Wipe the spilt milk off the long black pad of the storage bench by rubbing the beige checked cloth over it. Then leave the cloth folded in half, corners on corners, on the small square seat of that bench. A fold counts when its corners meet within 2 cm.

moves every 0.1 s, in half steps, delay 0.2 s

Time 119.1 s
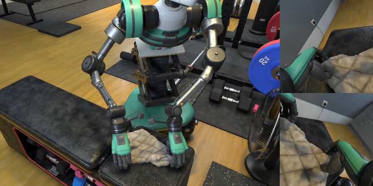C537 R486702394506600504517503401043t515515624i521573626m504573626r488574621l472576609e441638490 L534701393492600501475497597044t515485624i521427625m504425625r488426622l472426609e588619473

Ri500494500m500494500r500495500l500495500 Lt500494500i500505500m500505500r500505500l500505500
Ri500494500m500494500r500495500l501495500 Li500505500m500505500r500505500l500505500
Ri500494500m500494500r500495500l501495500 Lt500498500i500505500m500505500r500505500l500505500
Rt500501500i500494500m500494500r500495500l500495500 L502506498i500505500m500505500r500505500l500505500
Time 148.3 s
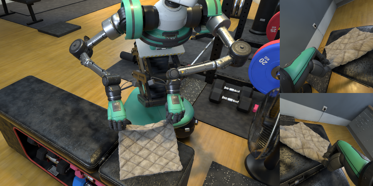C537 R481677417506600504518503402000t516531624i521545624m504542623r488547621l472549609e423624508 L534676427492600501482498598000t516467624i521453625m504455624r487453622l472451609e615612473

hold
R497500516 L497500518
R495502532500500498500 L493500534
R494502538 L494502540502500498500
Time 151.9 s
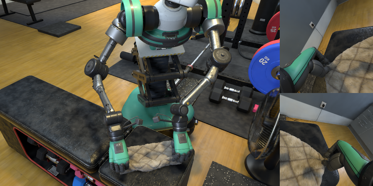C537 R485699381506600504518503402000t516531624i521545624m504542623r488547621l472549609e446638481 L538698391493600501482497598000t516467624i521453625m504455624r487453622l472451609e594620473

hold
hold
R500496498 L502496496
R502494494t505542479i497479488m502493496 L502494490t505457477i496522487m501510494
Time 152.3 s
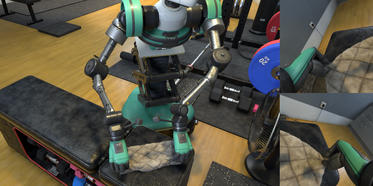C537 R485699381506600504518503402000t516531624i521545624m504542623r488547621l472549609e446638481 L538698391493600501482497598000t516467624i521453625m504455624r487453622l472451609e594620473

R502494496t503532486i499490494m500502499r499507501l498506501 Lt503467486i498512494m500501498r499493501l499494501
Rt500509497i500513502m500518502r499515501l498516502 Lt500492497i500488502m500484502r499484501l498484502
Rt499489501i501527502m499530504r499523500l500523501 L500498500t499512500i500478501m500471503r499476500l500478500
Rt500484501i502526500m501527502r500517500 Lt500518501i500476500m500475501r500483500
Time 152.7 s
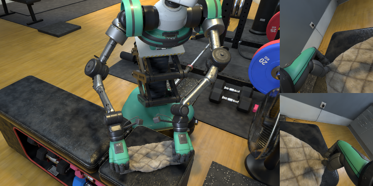C537 R485699381506600504518503402000t515532624i520547624m503544623r487550622l471552610e446638480 L538697390493600501482497598000t515466624i521451625m504453624r487450622l472448610e593620473

Rt500481502i501520499m501518500r501509499 Lt500521501i500479498m500483499r501491499l502488499
Rt500492500i500507499m501506499r501507500l502507499 Lt500509500i500491499m500495498r501493499l501492499
Rt500499500l501505499 Lt500501500i500498500m500499500
hold
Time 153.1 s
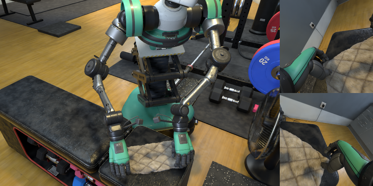C537 R485699381506600504518503402042t515518625i521576625m504575625r488570622l472573610e446638480 L538697390493600501482497598042t515482624i521424625m504425625r487429622l472425610e593620473

Rr500502500 Lr500499500
R500496500 L500496500
R500484500 L500484500
R500466500 L500468500
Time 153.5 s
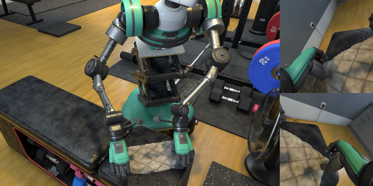C537 R485699381506600504518503402041t515519624i521575625m504575625r488575622l472577609e446638480 L538697390493600501482497598040t515481624i521425625m504425626r487425621l472423609e593620473

R496452502 L502452502
R492442502t500499500i500501501m500501500r500501500l500501500 L506442504t500501500i500499500m500499500r500499500l500499500
R482440507 L516438509
R468438509t500497500i500502500m500503500r500503500l500503500 L527438517500502500500t500503500i500497500m500497500r500497500l500498500
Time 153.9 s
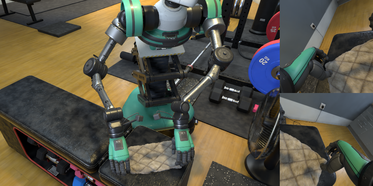C537 R485691381506600504518503402041t515519624i521575625m504575625r488575622l472577609e443636480 L539690390493600501482497598040t515481624i521426625m504425626r487425621l472423609e598617472

R452434512i500502500 L541436528t500503500r500497500l500498500e572472503
R442430512 L551430532l500498500e580468507
R441432514t500497500i500503500m500503500r500503500l500503500 L553430534t500503500i500497500m500497500r500497500l500497500e577470513
R445440514500500500500i500502500m500502500l500502500 L549438532i500498500e567476515
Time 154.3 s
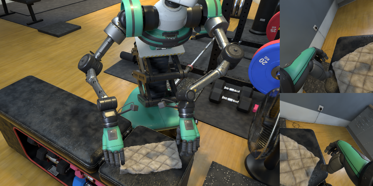C537 R477677382506600504518502402046t515517624i521577625m504577625r488578622l472580609e435629483 L545676394493600501482498598045t515483624i521423625m504423626r487422621l472421609e613612472

R456452510t500497500i500502500m500502500r500503500l500503500 L537450523t500503500i500497500r500498500l500498500
R472468507m500501500 L525470517
R486484503i500501500l500501500 L512484508t500501500i500499500r500499500l500499500
hold
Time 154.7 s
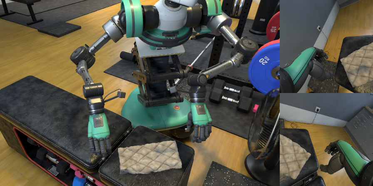C537 R466665385507600503518502402051t515514624i521580626m504580625r488581622l472583609e429623486 L555664400492600501482498598051t515486624i521420625m504420626r487420621l472418609e624608475

hold
hold
R510510508 L488512502
R525524515498500500500 L474526505498500500500
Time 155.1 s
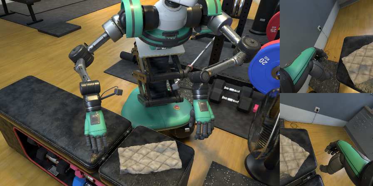C537 R465665385506600503518502402052t515513624i521580626m504580625r488581622l472583609e428623486 L556663400492600501482498598052t515487624i521420625m504420626r487419621l472417609e624608475

R541544524 L458544508496500498500
R553556530496500498500 L444556510496500498500
R564564537494500498500 L436566513496500498500e446530490
R564566537494500498500 L436568513494500498500e442530494
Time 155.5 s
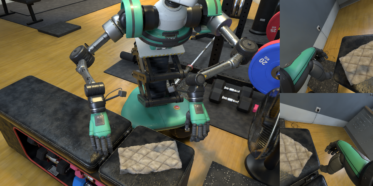C537 R471671389506600503518501402052t515513624i521580626m504580625r488581622l472583609e430627489 L549670401493600500483499598052t515487624i521420625m504420626r487419621l472417609e618612474

R555568534496500498500 L444566510e446532498
R541566524496500500500 L458566508496500500500e452530504
R525564515498500500500 L476564505e464528507
R510556504 L490558502e476524509
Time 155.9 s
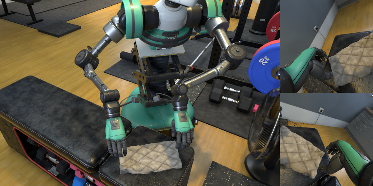C537 R485688396507600498518497402052t515513624i521580626m504580625r488581622l472583609e434635494 L536686403494600497483502598052t515487624i521420625m504420626r487419621l472417609e606619474

R502544502 L498546502e484518507
R500530500 L500530500
R500520500 L502518500
R500518500 L500516500
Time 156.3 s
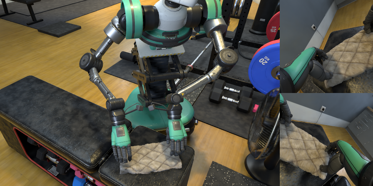C537 R486697397507600498518497402052t515513624i521580626m504580625r488581622l472583609e437638495 L535696404494600496483503598052t515487624i521420625m504420626r487419621l472417609e602622475

R500510500 L500510500
L500504500
hold
hold
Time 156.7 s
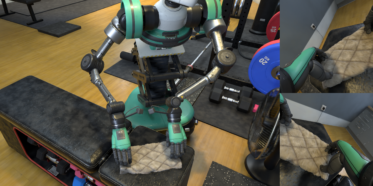C537 R486700397508600498518497402052t515513624i521580626m504580625r488581622l472583609e438639495 L535698404494600496483503598052t515487624i521420625m504420626r487419621l472417609e601623476

hold
hold
R498500500
L500500500
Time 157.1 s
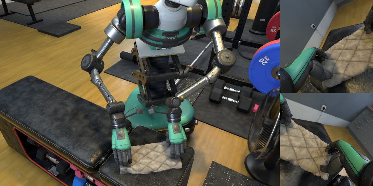C537 R486700397507600498518497402052t515513624i521580626m504580625r488581622l472583609e438639495 L535699404494600496483503598052t515487624i521420625m504420626r487419621l472417609e601623476

R500502500 L500502500
L500502502
R500500504 L500502504
R500500508 L500500508
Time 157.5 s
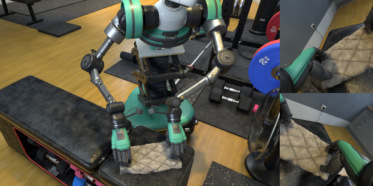C537 R486700397507600498518497402052t515513624i521580626m504580625r488581622l472583609e438639495 L535699404494600496483503598052t515487624i521420625m504420626r487419621l472417609e601624476

R500502512 L500500512
R501502514 L501502514
R501502514 L501502514
R501500514 L501502514
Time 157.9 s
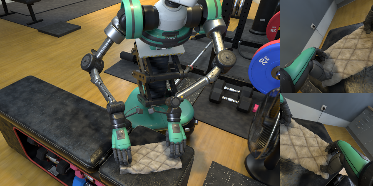C537 R486701399507600498518497402052t515513624i521580626m504580625r488581622l472583609e438639497 L535699405494600496483503598051t515487624i521420625m504420626r487419621l472417609e602624476

R500502512 L500502512
R498502510 L498502510
R500500506 Lm500500499
Lt500501500
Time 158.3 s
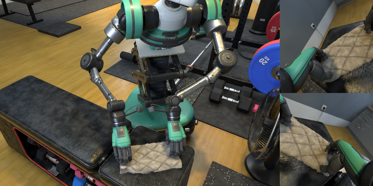C537 R486701401507600498518497402052t515513624i521580626m504580625r488581622l472583609e437639499 L535700408494600496483503598051t515486624i521420625m504420626r487419621l472417609e604625477

hold
hold
hold
R500500500504500500500 L500500500504498500500t500502500
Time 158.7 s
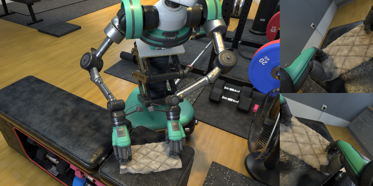C537 R486701402507600498518497402052t515513624i521580626m504580625r488581622l472583609e437639499 L535700408494600496483503598051t515486624i521420625m504419625r487419621l472417609e604625477

R500502498510500502500 L500500500510498502500
R500502498512500504500 L500500498510500504500
R500502500508500502500 L502502498506500502500
L502502500t500499500m501502501
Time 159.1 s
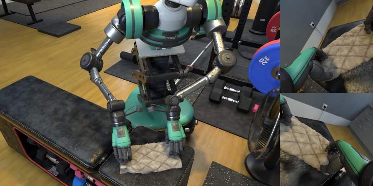C537 R486701402507600503518501402052t515513624i521580626m504580625r488581622l472583609e437638497 L534700408493600500482499598053t515487624i521419625m504419625r487419621l472417609e603625477

hold
R500502500 Li500501500
hold
R500502502 L500502502m500502500
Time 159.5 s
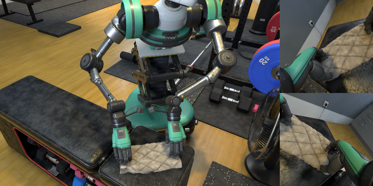C537 R486701402506600505518503402052t515513624i521581626m504581625r488581622l472583609e437638496 L535700408493600501482497598052t515487624i521419625m504419625r487419621l472417609e603625477

R500502506 L500502506
R500502510 L498502510i499501500
R500502512 L499504514
R499502514 L501502514
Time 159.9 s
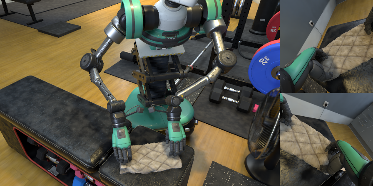C537 R486701402506600504518503402053t515513624i521581626m504581625r488581622l472583609e437638497 L535700409493600501482497598052t515487624i521420625m504419626r487419621l472417609e603625477

R499502514i500499500 L501502514m499503500
R499502514m500497500 L501504514
R500502512i500498500 L499502514
R500502508m500496500 L500502510m500503499
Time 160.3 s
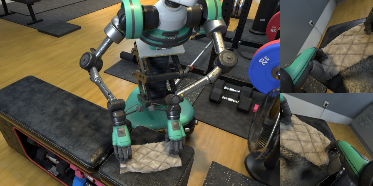C537 R486701405506600504518503402054t515513624i521581626m504583625r488581622l472583609e436638499 L534700411493600501482498598052t515487624i520420625m504419626r487419621l472417609e604625477

Li501501500
Ri500498499m500495499 Lm500503499
L500502502i501500500
hold
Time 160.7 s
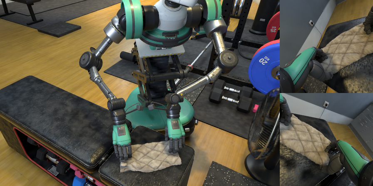C537 R486701406506600504518503402052t515513624i521580625m504581626r488581622l472583609e436638499 L534700412493600501482497598052t515487624i521420625m504420625r487419621l472417609e605626478

Rm501497500
Ri500500501
Rr500499500
R500500502
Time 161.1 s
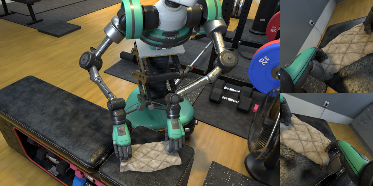C537 R486701406506600504518503402051t515513624i521579625m504579625r488581622l472583609e436638499 L534700412493600501482497598052t515487624i521420625m504420625r487419621l472417609e605626478

R500500500i500501500m500499500 L500502502
R500502496 Lm500502500
R502502492 L500502504
R502500490 L500502506
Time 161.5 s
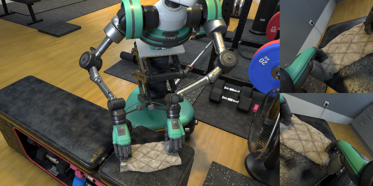C537 R486701406506600505518503402051t515513624i521579625m505578625r488581622l472583609e436638499 L534700413493600501482497598052t515487624i521420625m504420625r487419621l472417609e605626478

R501500486m499502501 L500502508
R503500484i500502500m499504501 Li499500500
R503500484r500501500 L498502506m500502501
R503502486m500505501 L498502506i499501500
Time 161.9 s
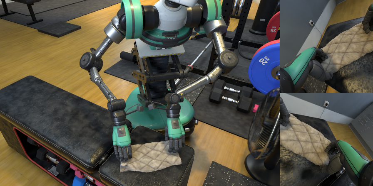C537 R486701404506600505518504402050t515513624i521579625m504576625r488580622l472583609e437638497 L535700414493600501482497598052t515487624i522419625m504420625r487419621l472417609e606626478

R502500490i500503500m500505501
Rm500506501 Lm500504500
Rm500506501r500501499
Rm500506501 Lm499505499
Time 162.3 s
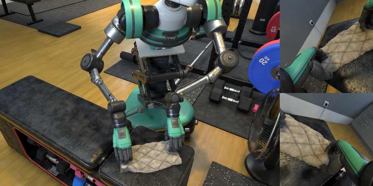C537 R486701402506600505518504402051t515513624i521580625m504578625r488580622l472583609e438639496 L534700414493600501482498598053t515487624i521419625m504418626r487419621l472417609e606626478

Rm500506501r500501500
hold
Rr500500501 L500502502m500504499
Rm500505501
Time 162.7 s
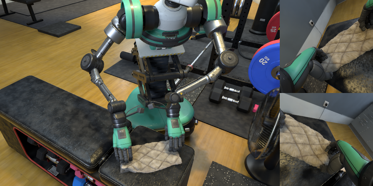C537 R486701401506600505518504402052t515513624i521581625m504580625r488581621l472583609e438639496 L534700414493600501482498598052t515487624i521419625m503420625r487419621l472417609e606626478

Li501502500
R500500494 Lm500502500
R500500488 Lm501501500
R499500486
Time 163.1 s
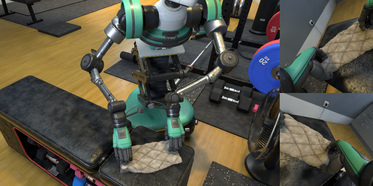C537 R486701401506600505518504402053t515513624i521581625m504580625r488581622l472583609e438639496 L535700414493600501482497598051t515487624i521420625m504422625r487419621l472417609e606626478

R500502488i500501500
R500502492 Lm500500501
Li499501500
Ri499501500 Lm500499500
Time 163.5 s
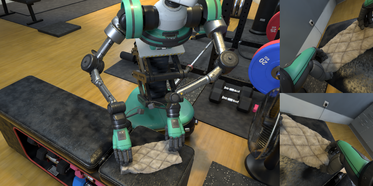C537 R487701399506600505518504402053t515513624i521581625m504581625r488581622l472583609e439639494 L535700414493600501482497598051t515487624i522420625m504422625r487419621l472417609e606626478

Rm500504501 Lm500499500
R500494498i500500501 L498494500
R500478500 L498478500m500499500
R498460500 L500460500m500499500
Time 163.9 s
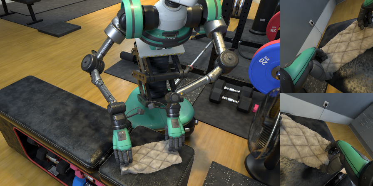C537 R487701399506600505518504402053t515513624i521581625m504581625r488581622l472583609e439639494 L535700414493600501482497598051t515487624i521420625m504421625r487419621l472417609e606626478

R494446500m500499500 L506446500i500499500
R488438496i500500499m500497499 L514438499
R472434491m500496499 L528434501e540470492
R455432488 L542432502e552466498
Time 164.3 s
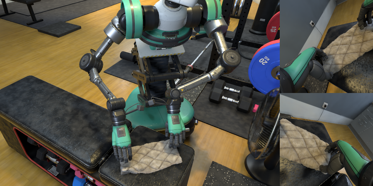C537 R485691399506600505517503402054t515513624i521581626m504583626r488581622l472583609e435636494 L536689414493600501482497598051t515487624i521420625m504420625r487419621l472417609e610623477

R439426484 L556426504e562464504
R433422483498500500500 L562422504e566462509
R433424483 L562424504502502500500
R441432484 L554434504
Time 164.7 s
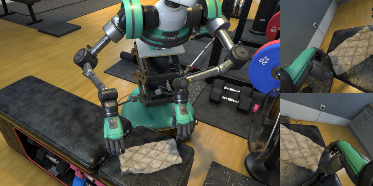C537 R474676395506600504517503402053t515513624i521581625m504580625r488581622l472583609e428627493 L547674415493600501482497598052t515487624i521420625m504420625r487419621l472417609e622615478

R457450488 L540450502
R474470493 L526468501500500500500
R488486496 L512486500
R496496500
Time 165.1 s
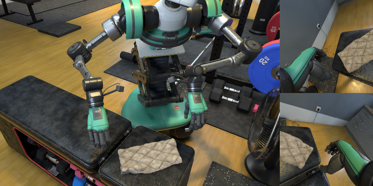C537 R465665393507600504517502402053t515513624i521581625m504580625r488581622l472583609e424620492 L555663416492600502482497598052t515487624i521420625m504420625r487419621l472417609e631610480

hold
hold
R512510500t500501500i500499500r500499500l500498500
R526524499504500500500t500508499i500496500m500498500r500495500l500495500
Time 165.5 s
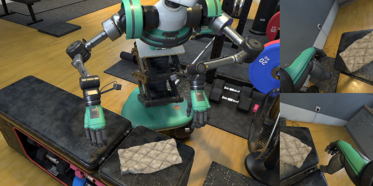C537 R463664392506600504517503402053t515513624i521581625m504580625r488581622l472583609e424620492 L556663415492600502482497598052t515487624i521420625m504420625r487419621l472417609e631610480

R542544498506500502500t500502500i500498500r500498500l500499500
R554558496508500502500t500505500i500495500m500495500r500495500l500496500
R566568495510500502500t500503500i500495500m500495500r500495500l500496500
R568568497510500502500t500504500m500495500l500496500
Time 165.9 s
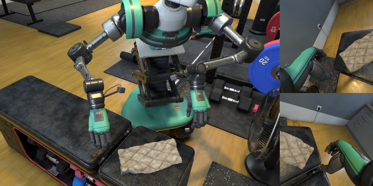C537 R472673392506600508517507402046t515517624i521578625m504578625r488578622l472580610e429625489 L556663415493600502482497598052t515487624i521420625m504420625r487419621l472417609e631610480

R558568498508498502500t500504500i500496500m500495500r500494500l500496500
R544566498506500502500t500503500i500496500m500495500l500496500
R526564499t500504500i500496500
R512560500t501509498i500496499m500498499
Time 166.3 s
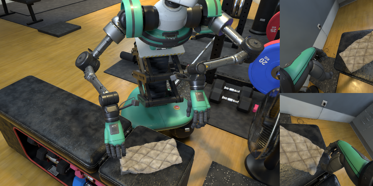C537 R484687392504599515518514403035t515522624i521572625m504571625r488570622l472574609e438634484 L556663415493600502482497598052t515487624i521420625m504420625r487419621l472417609e631610480

R502548500t500501500i500499500m500499500
R500532500t500506499i500497500m500498500
R498520500t501513497i500493499m500495499
R500518502t500502500i500499500m500499500
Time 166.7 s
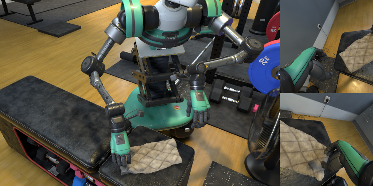C537 R485697392504599515517514403028t516526624i521569625m504569625r488569622l472572609e442637484 L556663415493600502482497598052t515487624i521420625m504420625r487419621l472417609e631610480

Rt499494501i500503500m500502500
R500502500i500505501m500503501
hold
hold
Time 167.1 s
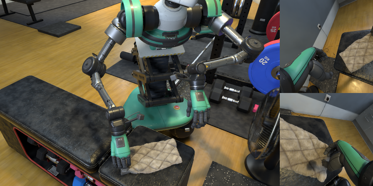C537 R485700392504599515518514403027t515527624i521568625m504569625r488569622l472572609e443638484 L556663415492600502482497598052t515487624i521420625m504420625r487419621l472417609e631610480

hold
hold
R500500500
hold
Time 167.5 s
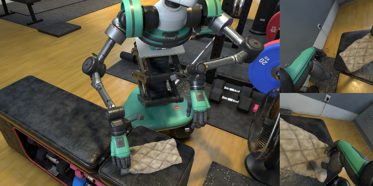C537 R485700392504599515517514403030t515524624i521569625m504569625r488569622l472572609e443638484 L556663415492600502482497598052t515487624i521420625m504420625r487419621l472417609e631610480

R500502500
R500502500
R500502500
R500502500
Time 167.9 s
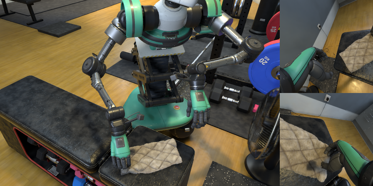C537 R485700392504599515518514403030t515524624i521569625m504569625r488569622l472572609e443638484 L556663415492600502482497598052t515487624i521420625m504420625r487419621l472417609e631610480

R500502502
R498502506m500501500
R498502510
R499502514
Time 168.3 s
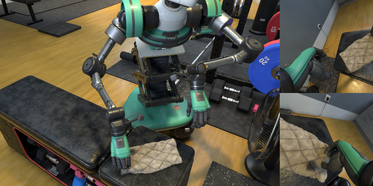C537 R485701392504599515517514402030t515524624i521569625m504569625r488569622l472572609e443638484 L556663415492600502482497598052t515487624i521420625m504420625r487419621l472417609e631610480

R497502516
R497502518
R497502518m499499500
R497502518
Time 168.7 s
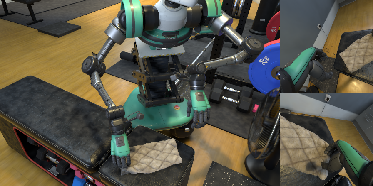C537 R485701395504599514518513402031t514524624i521570625m504571625r488569622l472572609e441637487 L556663415492600502482497598052t515487624i521420625m504420625r487419621l472417609e631610480

R497502518
R497502518t501503500i500498500m500499500r500496500l500495500
R497502516t501507499i500496499m501498499r500495500
R497502516t501510498i500494499m501497499l501495500
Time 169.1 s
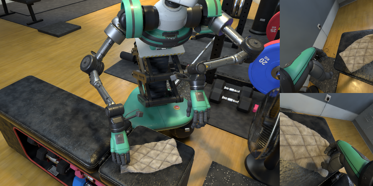C537 R484701398504599514517513402031t514524624i521570625m503571625r488569622l472572609e439637489 L556663415492600502482497598052t515487624i521420625m504420625r487419621l472417609e631610480

R496502512t501507498
Rt500501500i500498500r500499500l500498500
Rt500497501r500499500
Rt499491502i500504501m500500501r500505500l500505500
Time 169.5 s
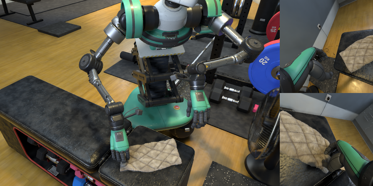C537 R483701401504599514517513402019t516533622i521566625m504569625r488565622l473567610e437636491 L556663415492600502482497598052t515487624i521420625m504420625r487419621l472417609e631610480

Ri500505501
hold
Ri500504500
R500498500m499500500
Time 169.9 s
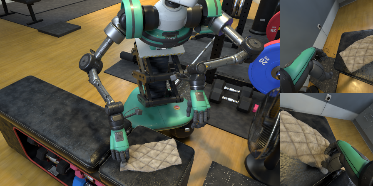C537 R483701401504599515517514402028t515526624i521568625m504570625r488569622l473571610e437636491 L556663416492600502482497598052t515487624i521420625m504420625r487419621l472417609e631610480

R500486502i500503500
R500472504
R498458504i500500501
R494448502i500498500
